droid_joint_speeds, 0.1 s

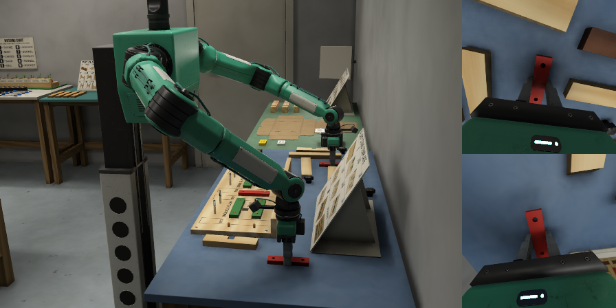R joints 77 62 -117 92 -99 52 34, 524 -452 14, 1 0 -100, 0 100 0, 28. L joints 61 47 -84 68 78 -67 25, 648 413 14, 0 -1 -100, 5 -100 1, 28. Torso joints 797. Base. Camera 617 -1685 681, -18 94 -29, 98 18 -3

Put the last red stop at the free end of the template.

[0.05, 0.05, 0.01, 0.08, -0.01, 0.05, 0.02, 0.87, 0.02, 0.04, 0.01, 0.07, 0.00, -0.03, 0.03, 0.86, 0.001, 0.000, 0.000, 0.00]
